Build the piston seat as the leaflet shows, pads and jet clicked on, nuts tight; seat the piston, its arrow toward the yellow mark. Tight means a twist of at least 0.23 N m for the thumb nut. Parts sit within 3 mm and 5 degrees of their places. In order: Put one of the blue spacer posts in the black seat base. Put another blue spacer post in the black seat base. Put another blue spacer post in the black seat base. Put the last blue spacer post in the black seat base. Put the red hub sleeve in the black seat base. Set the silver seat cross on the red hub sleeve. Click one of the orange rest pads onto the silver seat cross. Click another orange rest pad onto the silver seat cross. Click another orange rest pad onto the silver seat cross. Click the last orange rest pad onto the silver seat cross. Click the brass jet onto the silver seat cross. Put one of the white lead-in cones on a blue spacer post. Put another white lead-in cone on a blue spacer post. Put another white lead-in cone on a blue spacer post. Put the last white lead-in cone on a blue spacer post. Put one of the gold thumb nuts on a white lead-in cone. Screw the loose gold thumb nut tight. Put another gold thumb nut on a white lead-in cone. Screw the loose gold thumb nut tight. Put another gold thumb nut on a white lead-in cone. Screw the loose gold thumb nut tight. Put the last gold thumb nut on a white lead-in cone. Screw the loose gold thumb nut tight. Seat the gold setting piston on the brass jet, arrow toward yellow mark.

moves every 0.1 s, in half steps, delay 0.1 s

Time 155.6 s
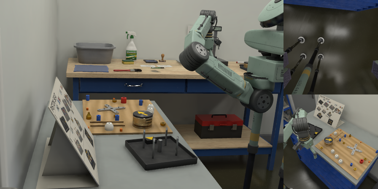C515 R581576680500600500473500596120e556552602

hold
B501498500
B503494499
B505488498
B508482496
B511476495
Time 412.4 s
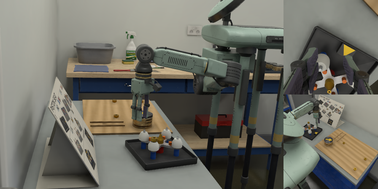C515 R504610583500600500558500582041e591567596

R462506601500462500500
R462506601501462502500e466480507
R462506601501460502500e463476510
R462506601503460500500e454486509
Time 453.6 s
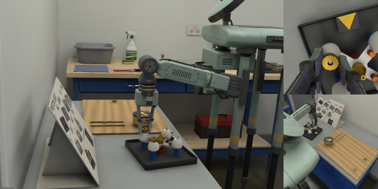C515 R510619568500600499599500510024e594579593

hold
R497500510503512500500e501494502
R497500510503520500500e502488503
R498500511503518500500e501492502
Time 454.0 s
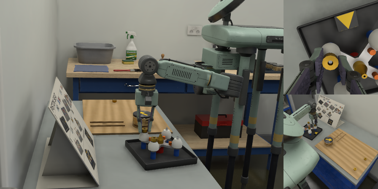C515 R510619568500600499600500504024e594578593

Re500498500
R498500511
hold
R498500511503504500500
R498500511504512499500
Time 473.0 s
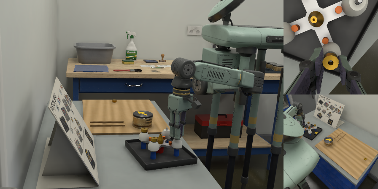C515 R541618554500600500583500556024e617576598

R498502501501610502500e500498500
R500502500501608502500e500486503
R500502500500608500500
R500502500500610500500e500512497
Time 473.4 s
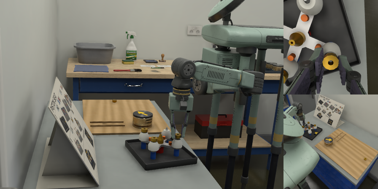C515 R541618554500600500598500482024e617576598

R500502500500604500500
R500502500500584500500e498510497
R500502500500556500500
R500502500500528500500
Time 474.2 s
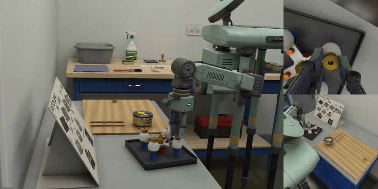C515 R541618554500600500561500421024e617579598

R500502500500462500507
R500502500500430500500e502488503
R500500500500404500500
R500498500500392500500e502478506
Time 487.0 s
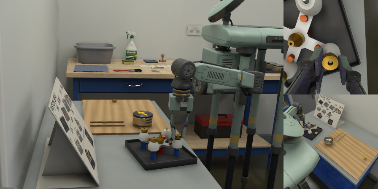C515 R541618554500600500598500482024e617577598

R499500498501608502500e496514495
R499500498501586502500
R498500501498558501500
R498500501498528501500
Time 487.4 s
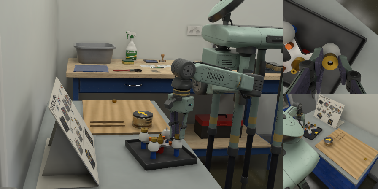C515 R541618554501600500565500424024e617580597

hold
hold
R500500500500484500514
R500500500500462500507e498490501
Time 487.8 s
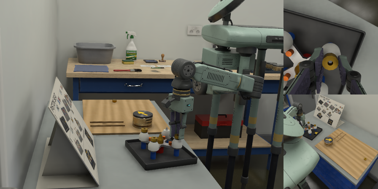C515 R541618554500600500560500420024e617580597

R500500500500430500500
R500498500500404500500e501482504
R500500500501392502500
R500500500500388500500e502480506
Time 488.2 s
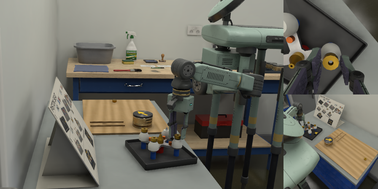C515 R541618554500600500588500453031e617578598

R500500500500388500500
R500498500500388500500e503478508
R501500502500388500500
R501500502500386500500e504476509
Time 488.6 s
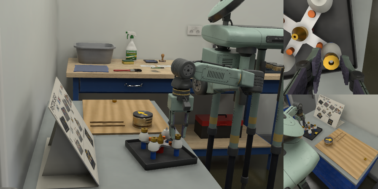C515 R541618554500600500592500539031e618573599

R498500501500390500500
R500500500500390500500e499474508
R500500500500388500500
R502498499500388500500e500474510
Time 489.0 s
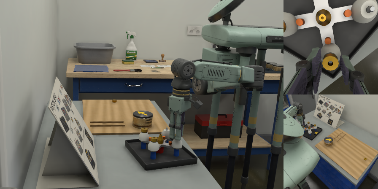C515 R541618554500600500537500593031e617568601

R500498500500388500500
R500500500500386500500e498494501
R497500500500388500500
R499500498500388500500
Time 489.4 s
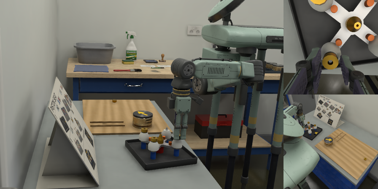C515 R541618554500600500460500592031e617566602

R500500500500388500500e502506499
R500500500500390500500
R500502500500388500500
R500500500500386500500e503502500
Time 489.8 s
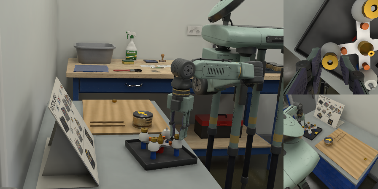C515 R541618554500600500407500536031e617566602

R500500500500386500500
R500500500500388500500
R499500498500388500500e500502500
R500500500500386500500
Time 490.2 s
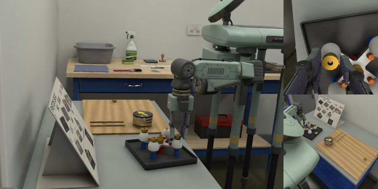C515 R541618554500600500409500459031e617566602

R502500499500388500500
R500498500500390500500e502502499
R500500500500388500500
R500502500500392500500
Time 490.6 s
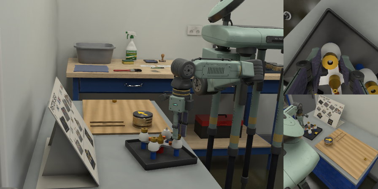C515 R541618554500600500456500410031e617566602

R500500500500414500500
R501500502500446500487
R502500499500488500500
R502500499500526500500
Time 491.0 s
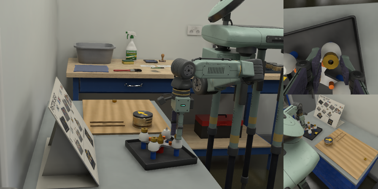C515 R541618554500600500515500401030e617565602

R500500500500568500500
R500500500500596500500
R500500500500608500500e501526492
R500500500500612500500
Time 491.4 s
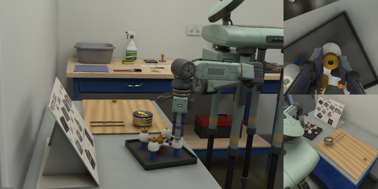C515 R541618554500600500476500403024e617568601

R500500500500614500500e500520493
R499500498500610500500
R499500498500612500500e502518496
R499500498500614500500
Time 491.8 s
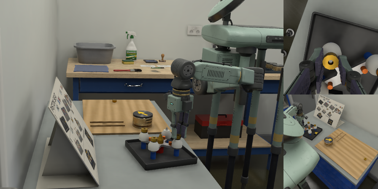C515 R541618554500600500410500457024e617574599

R499500498501612502500e499518496
R499500498501612502500
R499500498498614501500e499514496
R497500500498612501500e502490503
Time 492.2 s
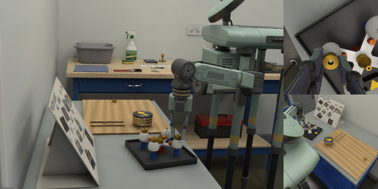C515 R541618554500600501403500525024e617577598

R497500500498614501500e504486505
R497500500501614502500
R497500500501612502500e500514497
R498500501501612502500e501496502
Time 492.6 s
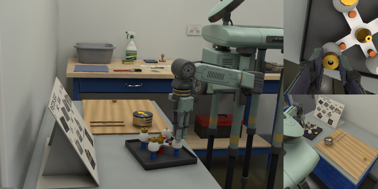C515 R541619554501600500459500591024e617578598

R498500501498612501500e502488503
R498500501500612500500e501498502
R498500501500612500500
R498500501501612502500e502508499
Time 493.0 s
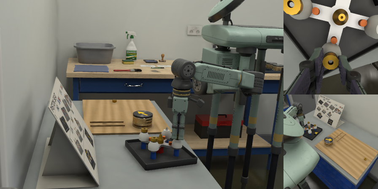C515 R541619554500600500536500593024e617577598

R498500501501612502500e502488503
R498500501500612500500e498490501
R498500501500612500500e499506498
R498500501500612500500
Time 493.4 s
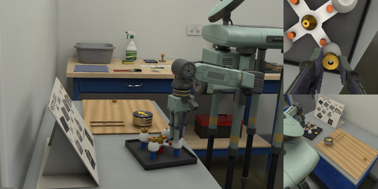C515 R541619554500600500592500539024e617577598

R498500501500612500500e501496502
R500500500500614500500e500486503
R500500500500612500500e501496502
R500500500500608500500
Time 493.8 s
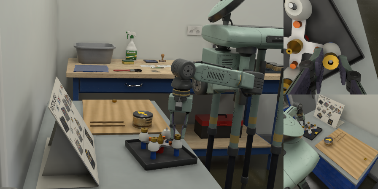C515 R541619554500600500592500462024e617577598

R500500500500584500500e496512495
R500500500500556500500
R500500500500530500500
hold
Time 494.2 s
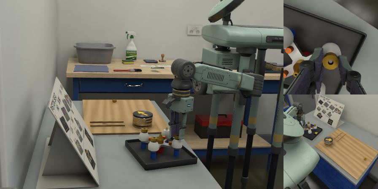C515 R541619554500600500560500420024e617579598

hold
hold
R500500500500482500515
R500500500500462500507e502492503
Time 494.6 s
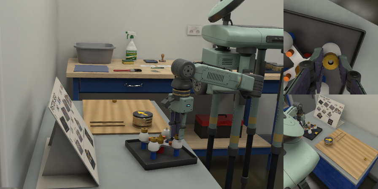C515 R541619554500600500559500419024e617579598

R501500502500430500500
R501500502502406499500e502482506
R500500500500390500500
R502498499500386500500e502478506
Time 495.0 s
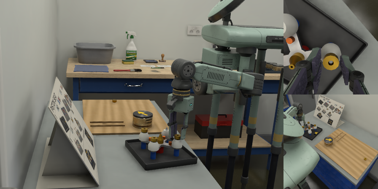C515 R541619554500600500587500451031e617577598

R500500500500388500500
R500500500500388500500e500478507
R498500501500388500500
R501498502500388500500e501474509
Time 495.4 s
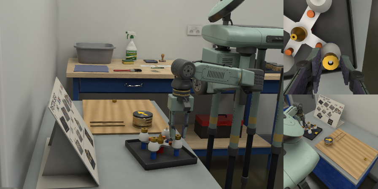C515 R541619554500600500593500538031e617572600

R500500500500388500500
R500500500500386500500e500472510
R500500500500388500500
R500498500500386500500
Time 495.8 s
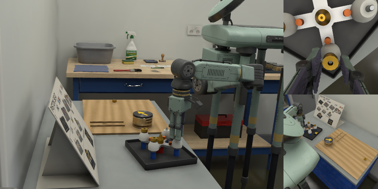C515 R541619554500600500538500593031e617567601

R500500500500386500500e500500500
R500500500500386500500
R500500500500388500500
R500500500500388500500e500500500
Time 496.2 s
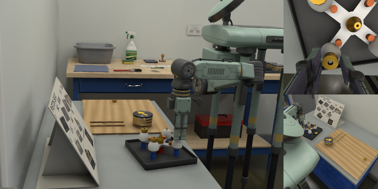C515 R541619554500600500460500592031e617566602

R499500498500388500500
R499500498500390500500e499502498
R500500500500388500500e502504499
R500500500500388500500
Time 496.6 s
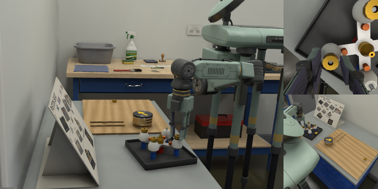C515 R541619554500600500411500545031e617566602

R500500500500386500500e500500500
R500500500500386500500e499502498
R500502500500388500500
R500500500500388500500e500500500
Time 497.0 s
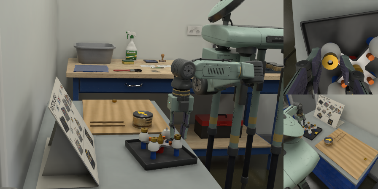C515 R541619554500600500409500459031e617566602

R500498500500386500500
R500500500500388500500
R502500499500390500500e500492503
R502500499500392500500e499508496
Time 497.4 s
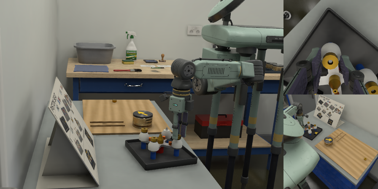C515 R541619554500600500457500410031e617565602

R506500501500416500500
R508500504500444500482
R507500503500488500500
R502500499500526500500
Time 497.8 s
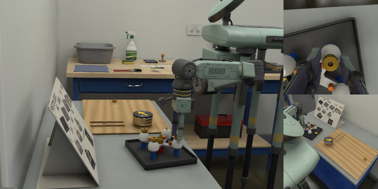C515 R542619554500600500518500402029e618566602

R500502497500564500500
R499502496500588500500e499520491
R499502496500602500500
R498502497500606500500e496520491
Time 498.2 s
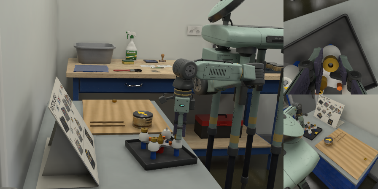C515 R542619554500600500471500404025e618570601

R498502497500602500500
R498502497500602500500e494518492
R496502498500602500500
R496502498500602500500e495516494
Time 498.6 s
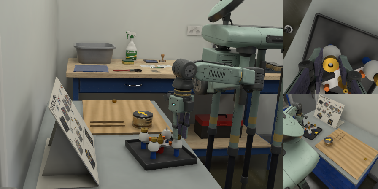C515 R541619553500600500414500448025e617574599

R494502499500600500500
R494502499500602500500
R496502501500604500500e496516495
R496502501500604500500
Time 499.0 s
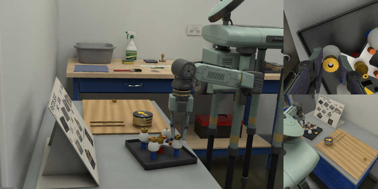C515 R541619553500600500402500517025e616577598

R494502502500604500500e501488504
R495502504500602500500e501484504
R498500504500602500500
R498500504501600502500e500512497
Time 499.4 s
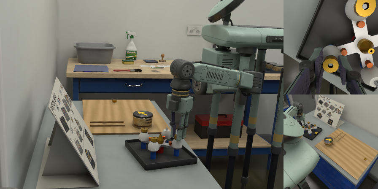C515 R540619553500600500437500578024e616577598

R498500504501582502500
R500500503500556500500
R501500502500530500500
R501500502500512500500
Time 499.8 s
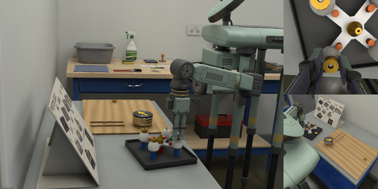C515 R539619554500600500482500598024e616579597

hold
hold
R501500502499520498500
R502500503499538498500e500484503
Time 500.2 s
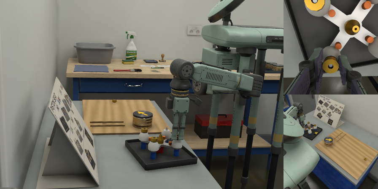C515 R539619554499600500484500599024e616579597

R502500503500554500500e503472508
R502500503500562500500
R502500503500568500500
R502500503499568498500e500510497
